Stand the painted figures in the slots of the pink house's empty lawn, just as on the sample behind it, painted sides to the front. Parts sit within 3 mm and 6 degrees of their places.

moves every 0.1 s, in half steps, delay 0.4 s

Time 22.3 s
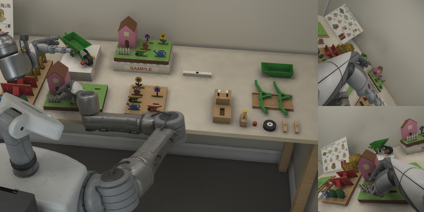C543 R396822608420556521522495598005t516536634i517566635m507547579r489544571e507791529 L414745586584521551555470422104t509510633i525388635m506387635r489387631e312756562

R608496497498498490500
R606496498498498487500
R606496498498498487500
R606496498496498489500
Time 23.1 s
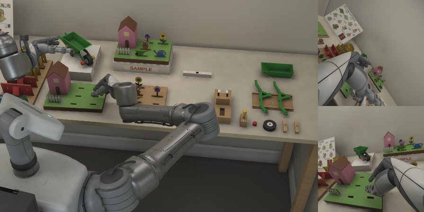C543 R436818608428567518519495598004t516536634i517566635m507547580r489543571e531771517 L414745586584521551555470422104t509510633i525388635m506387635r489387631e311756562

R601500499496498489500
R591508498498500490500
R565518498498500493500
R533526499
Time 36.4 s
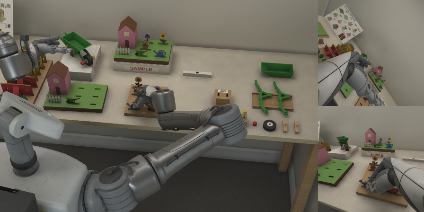C543 R474826597443581515517494598000t517544634i518557635m507547577r489544568e548755499 L414745586584521551555470422104t509510633i525388635m506387635r489387631e311756562

R419478512t504536480m500500497r500501497
R402486517t504536480m500500497r500501497e451496561
R394496517t504536480i508463477m500500497e443504567
R392498516501502498500t504536480m500501498r500501499e437506568
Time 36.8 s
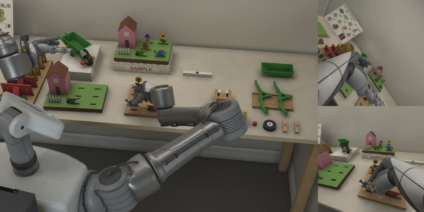C543 R472821597443581515517494598000t518544634i518557635m507547573r489544565e547750499 L415745586584521551555470422104t509510633i525388635m506387635r489387631e311756562

R399500514t504536480m500501498r500501499
R412500514t504536480
R433504511t504536480
R459510505t504536480
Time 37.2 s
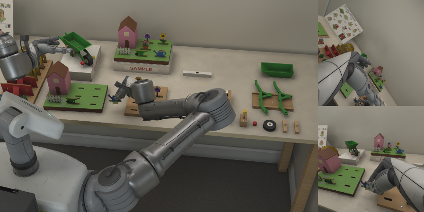C543 R453818601443581514517494598000t518544634i518557635m507547569r489545561e538749510 L414745586584521551555470422104t509510633i525388635m506387635r489387631e311756562

R482512500t504536480
Rt504536480
Rt504536480
Rt504536480
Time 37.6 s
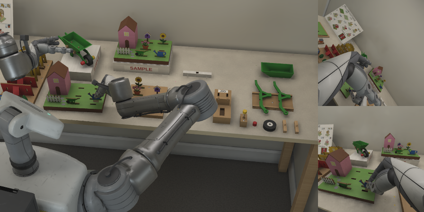C543 R435819604444581515517494598000t518544634i518557635m507549568r489546560e526751521 L414745586584521551555470422104t509510633i525388635m506387635r489387631e312755562

Rt504536480
Rt504536480
Rt504536480
R504500498t504536480
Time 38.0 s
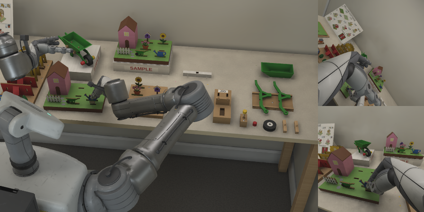C543 R432821604444581515518494598000t518544634i518557635m507548568r489546560e525754522 L414745586584521551555470422104t509510633i525388635m506387635r489387631e311755562

Rt504536480
R503498497t504536480
Rt504536480
Rt504536480
Rt504536480
R500500497t504536480
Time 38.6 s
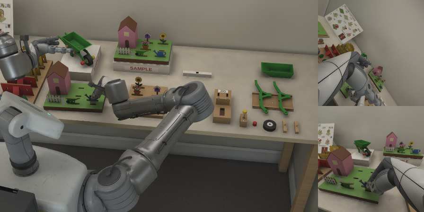C543 R433821604444581515518494598000t518544634i518557635m507548568r489546560e525754522 L414745586584521551555470422104t509510633i525388635m506387635r489387631e311756562

R498502499501498498500t504536480
R498504499t504536480
R501504498t504536480
R501504498t504536480
R501504498t504536480
R500506497t504536480
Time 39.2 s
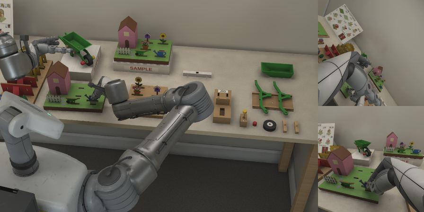C543 R432821604444582515517493598000t518544634i518557635m507548568r489546560e525754522 L414745586584521551555470422104t509510633i525388635m506387635r489387631e311756562

R500506497t504536480
Rt504536480
Rt504536480
Rt504536480
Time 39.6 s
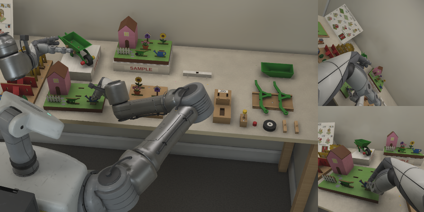C543 R433823604444582515517493598000t518544634i518557635m507548568r489546560e525755522 L414745586584521551555470422104t509510633i525388635m506387635r489387631e311755562

Rt504536480
Rt504536480
R501504498t504536480
R501508498t504536480e493502505
R500508497t504536480e493502505
R500506497t504536480e499506502
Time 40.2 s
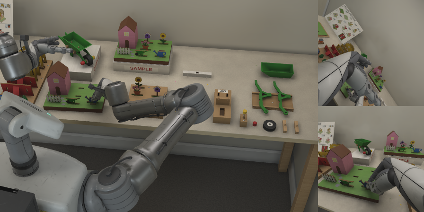C543 R432824604444582515517493598000t518544634i518557635m507548568r489546560e525756523 L414745586584521551555470422104t509510633i525388635m506387635r489387631e311755562

Rt504536480e499508502
Rt503536480
Rt503536480
Rt503536480
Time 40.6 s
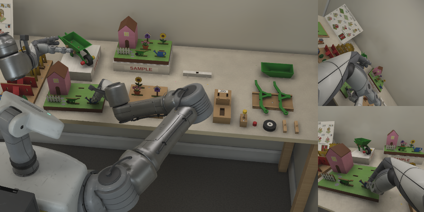C543 R432825604444582515517493598000t518544634i518557635m507548568r489546560e524756523 L414745586584521551555470422104t509510633i525388635m506387635r489387631e311755562

Rt502528486i506470484
Rt501510497i502489496
Rt500499500i500501500
hold
Ri500501500
Rt500500499
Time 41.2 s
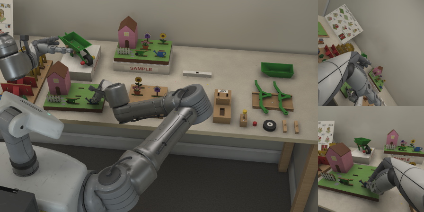C543 R432826604444582515517493598000t517544634i518557635m507548568r489546560e524757523 L414745586584521551555470422104t509510633i525388635m506387635r489387631e311756562

Rt500498499i500502499
Rt499495500i499505499m500499503r500499503
Rt499494500i499507499m500499505r500499506
Rt499496501i499504501m500499508r500499506
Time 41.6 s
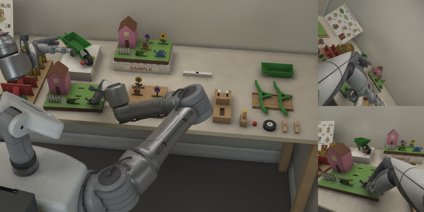C543 R432826604444582515517493598000t517542634i518560636m507548568r489546560e524757523 L414745586584521551555470422104t509510633i525388635m506387635r489387631e311756562

R501496498m500499507r500499506
R501488498m500501504r500499505
R504476498m500500502r500499504
R514462499m500500502
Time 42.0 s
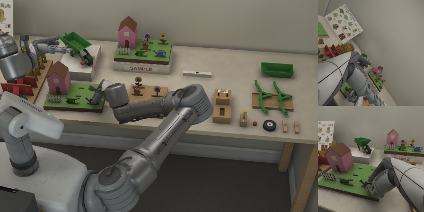C543 R432826604444582515517493598002t516537634i517564635m507548570r489545563e524757523 L414745586584521551555470422104t509510633i525388635m506387635r489387631e311756562

R531452503502500504500m500500502
R560456509501500511500m500500502
R588466514501500514500m500500502
R606480517501500517500r500500501
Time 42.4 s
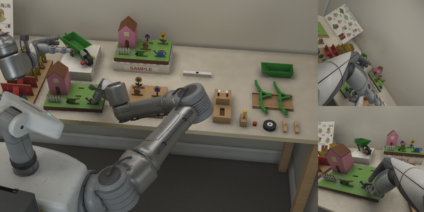C543 R433824604444582515517493598005t516535634i517565636m507547577r489544570e525755523 L414745586584521551555470422104t509510633i525388635m506387635r489387631e311756562

R612492516501500517500
R612498516503500518500
R609498517503500518500
R611502518503500518500
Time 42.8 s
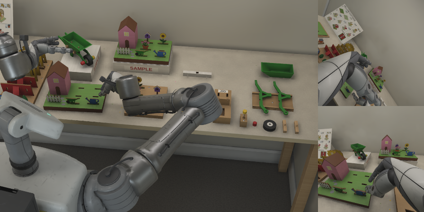C543 R444815607440578516517494598005t516535634i517565636m507547579r489544571e532752516 L414745586584521551555470422104t509510633i525388635m506387635r489387631e311756562

R608500518503500518500
R608502518501500517500
R604502517501500517500e506516492
R585506514501500514500
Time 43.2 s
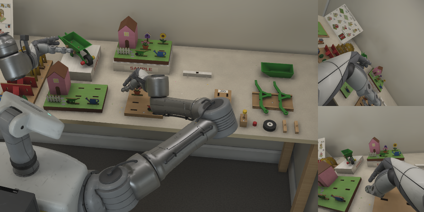C543 R467814611430570516518495598005t516535634i517565636m507547580r489544572e543757505 L414745586584521551555470422104t509510633i525388635m506387635r489387631e311756562

R563514509502500510500
R533520504500500506500
R511528499
R498530499
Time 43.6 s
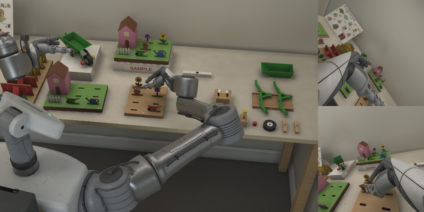C543 R489814615422560517518496598005t516536634i517565636m507547580r489544572e546759501 L414745586584521551555470422104t509510633i525388635m506387635r489387631e311756562

R498528499
R497518497
hold
hold
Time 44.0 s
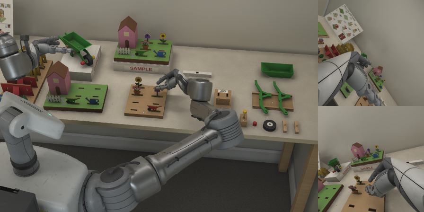C543 R497819617419556517518497598005t516536634i517565636m507547580r489544572e546764501 L415745586584521551555470422104t509510633i525388635m506387635r489387631e311756562

hold
hold
hold
R498498499
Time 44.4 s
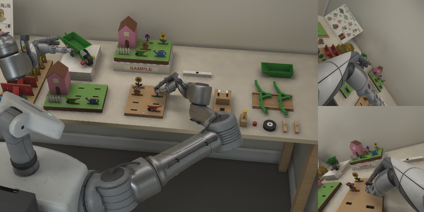C543 R497823617419556517518497598005t516536634i517565636m507547580r489544572e546767501 L415745586584521551555470422104t509510633i525388635m506387635r489387631e311756562

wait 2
Rt500503500i500495500
Rt501505500i501494500
Ri501493500
Rt501504500i501493499
Rt501504500
Rt500501499i500497499
Rt502515494i503484494m500500498r500500498
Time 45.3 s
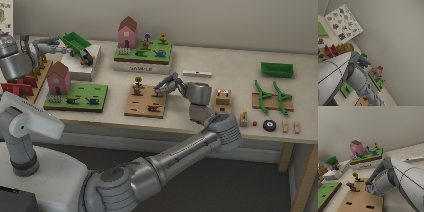C543 R497823617419556517518497598000t516538634i517562636m507547580r489544572e546767501 L415745586584521551555470422104t509510633i525388635m506387635r489387631e311756562

Rt503529486i506470485m500500496r500500497
Rt505538480i508462477r500500497
Rt505537480m500500497r500500497
R497492497t505537480m500500497r500500497
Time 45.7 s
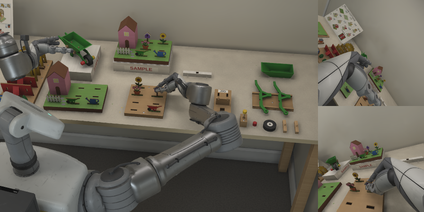C543 R497823617419556517518497598000t517540635i518558636m507547580r489544572e546767501 L415745586584521551555470422104t509510633i525388635m506387635r489387631e311756562

R497484497t505537480m500500497r500500497
R498470499t505536481i508463477m500500497r500500497
R498460499t505536481m500500497r500501497
R487446500t505536480m500500497r500501497
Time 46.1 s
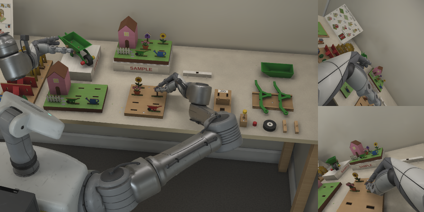C543 R497823617419556517518497598000t517542633i518555635m507547576r489544568e546767501 L415745586584521551555470422104t509510633i525388635m506387635r489387631e311756562

R469430503t505537480m500500497r500501497
R444426507t505537480m500500497
R417436511t505536481m500501498r500501498
R399456514t505536481m500501498
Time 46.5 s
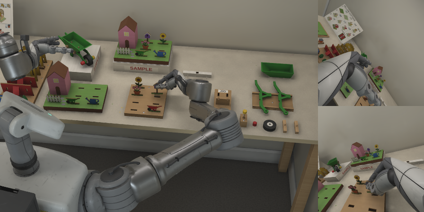C543 R497818617419556517518496598000t517542633i518555635m507547572r489544564e546763501 L415745586584521551555470422104t509510633i525388635m506387635r489387631e311756562

R391470517t505536481m500501499r500501499
R386482516t505536481
R386490516t505536481
R386496516t505536481
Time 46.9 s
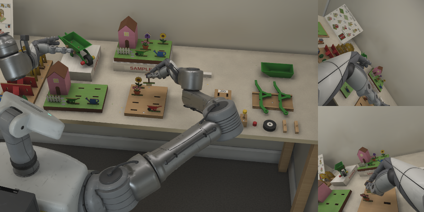C543 R486804618419556517518497598000t517542633i518556635m507547569r489545561e544754503 L415745586584521551555471422104t509510633i525388635m506387635r489387631e311756562

R386498516t505536481
R386502516t505536481
R386506516t504536481
R389516516t504536481e432538552
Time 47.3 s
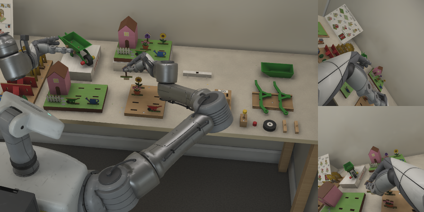C543 R463800622419556517518497598000t517542633i518555635m507548568r489546560e537754511 L414745586584521551555470422104t509510633i525388635m506387635r489387631e311756562

R392528516501502498500t504536481e429546550
R407540513t504536481e434554541
R428554507t504536481
R456556505t504536481
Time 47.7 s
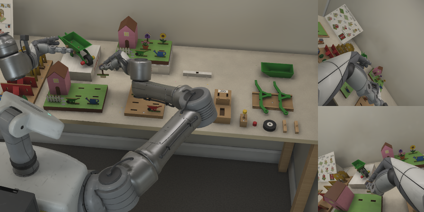C543 R439801626419556516518497598000t517542633i518555635m507548568r489546560e526759522 L414745586584521551555470422104t509510633i525388635m506387635r489387631e311755562

R482550500t504536481
R497530500t504536481
R503512497t504536481
Rt504536481
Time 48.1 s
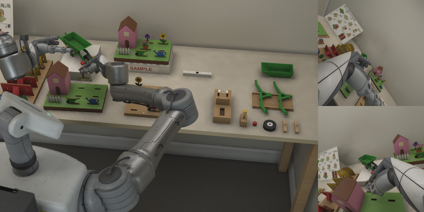C543 R420809629420557517518496598000t517542633i518555635m507548568r489546560e513769530 L414745586584521551555470422104t509510633i525388635m506387635r489387631e312755562

Rt504536481
Rt504536481
Rt504536481
Rt504536481
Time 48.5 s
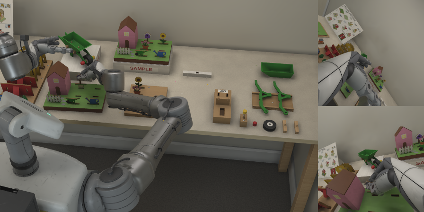C543 R417817630419557517518496598000t517542633i518555635m507548568r489546560e511777530 L414745586584521551555470422104t509510633i525388635m506387635r489387631e311756562

R503498497t504536481
Rt504536481
R503496497t504536481
Rt504536481
Rt504536481
Rt504536481
R500502497t504536481
R498504499502502501500t504536481
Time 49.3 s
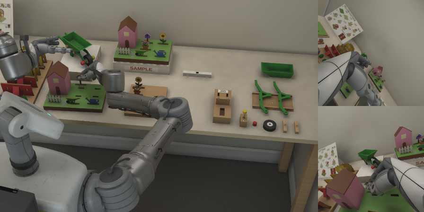C543 R417817630419557517518496598000t517542633i518555635m507548568r489546560e511777530 L414745586584521551555470422104t509510633i525388635m506387635r489387631e311756562

R498504499t504536481
R500502500499502502500t504536481
R501504498t504536481
R500506497t504536481
R501506496t504536481
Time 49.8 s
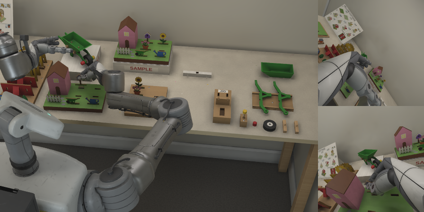C543 R417817630419556518519496598000t517542633i518555635m507548568r489546560e511778530 L414745586584521551555470422104t509510633i525388635m506387635r489387631e311756562

R503506497t504536481
Rt504536481
R500500497t504536481
Rt504536481
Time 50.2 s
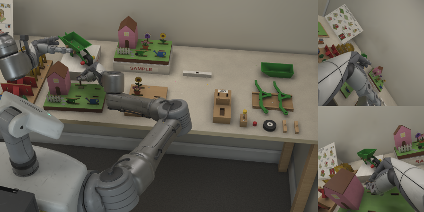C543 R417818630419556518520497598000t517542633i518555635m507548568r489546560e510779530 L414745586584521551555470422104t509510633i525388635m506387635r489387631e311756562

Rt504536481
Rt504536481
R501502498t504536481
R501506498t504536481
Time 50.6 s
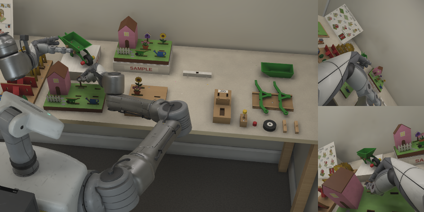C543 R417820630419556518520497598000t517542633i518555635m507548568r489546560e510780530 L414745586584521551555470422104t509510633i525388635m506387635r489387631e311756562

R501508496t504536481
R501506496t504536481
Rt504536481
R501500498t504536481
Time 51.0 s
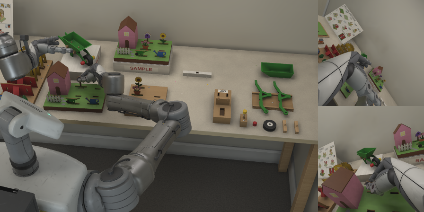C543 R417820630419556518520497598000t517542633i518555635m507548568r489546560e510781530 L414745586584521551555470422104t509510633i525388635m506387635r489387631e311756562

Rt504536481
Rt504536481
Rt503528487i506471484
Rt501510497i502489496
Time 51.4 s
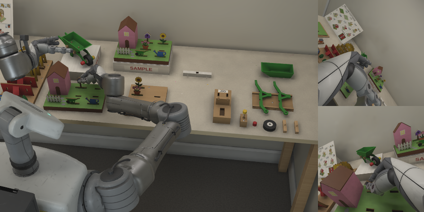C543 R417821630419556518520497598000t517542633i518555635m507548568r489546560e510782529 L414745586584521551555470422104t509510633i525388635m506387635r489387631e311756562

Rt500499500i500501500
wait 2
Rt500500499i500500499
Rt500498499i500502499
Rt499494500i499508499m500499503r500499503
Rt499493501i499509500m500500505r500498506
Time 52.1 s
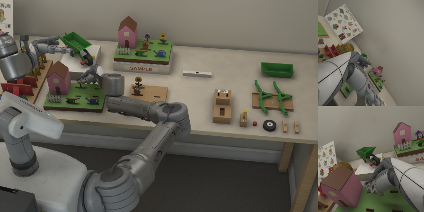C543 R417821630419556518520497598000t517540634i518558636m507548568r489546560e510782530 L414745586584521551555470422104t509510633i525388635m506387635r489387631e311756562

Rt499496501i499506501m500497506r500497507
R501494498t500500501i499501501m499499507r500498507
R503486497t500502500m499501504r500499505
R505478497i500499500m500501505
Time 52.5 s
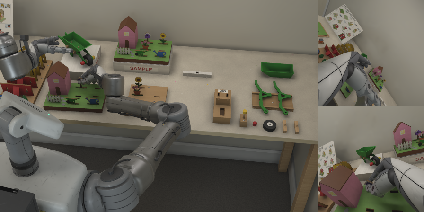C543 R417822630419556518520497598000t517538633i518560635m507548568r489546561e510782530 L414745586584521551555470422104t509510633i525388635m506387635r489387631e311756562

R521472494t500501500m500500502
R542468488m500500502r500500501
R571474484m500500502
R589480481
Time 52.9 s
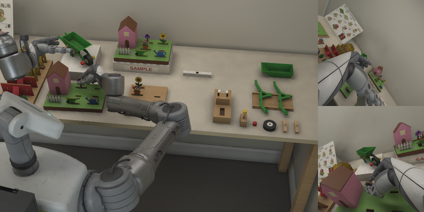C543 R417821630419556518520497598005t516535634i517566636m507547576r489543570e510782530 L414745586584521551555470422104t509510633i525388635m506387635r489387631e311756562

R602488479m500500501
R605492479
R606496480500498500500
R605498479
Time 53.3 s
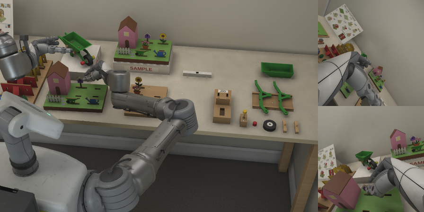C543 R425815628419556518520497598005t516536634i517565636m507547579r489543571e517776527 L414745586584521551555470422104t509510633i525388635m506387635r489387631e311756562

R605500479
R602502479
R598506481500498500500
R585510483
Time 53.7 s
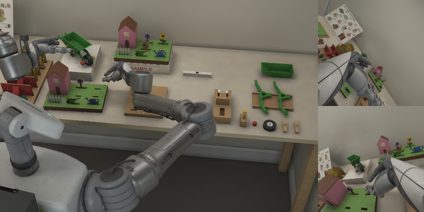C543 R447814625419556518520496598005t516536634i517565636m507547580r489543571e530772518 L414745586584521551555470422104t509510633i525388635m506387635r489387631e311756562

R557520488e513514485
R529528493e503530490
R511534496500500500500e497534500
R501524498e494524500
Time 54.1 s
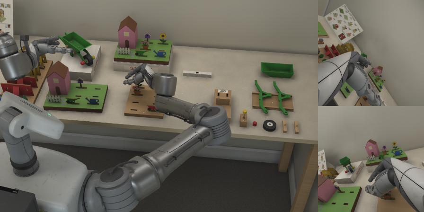C543 R468814621419556518519496598005t516536634i517565636m507547580r489543571e540767509 L414745586584521551555470422104t509510633i525388635m506387635r489387631e311756562

R497516497
hold
hold
hold
